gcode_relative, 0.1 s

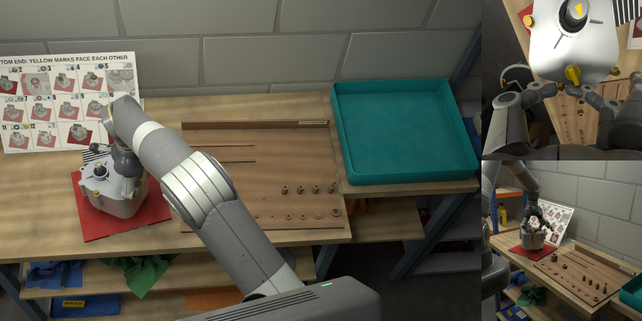R 622 295 169, 1 0 -100, 93 -37 1, 12, tips 0 -19 158, 30 121 160, 0 16 160, -30 121 160. Base. Camera -160 240 1441, 52 -15 -84, -21 -98 4

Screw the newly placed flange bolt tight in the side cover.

G91 G1 X0.0 Y0.0 Z0.0 A0.0 B0.0 C0.0 S11.8
M100 (index) 0.0 1.7 -1.1
M100 (ring) 0.0 0.7 -1.1
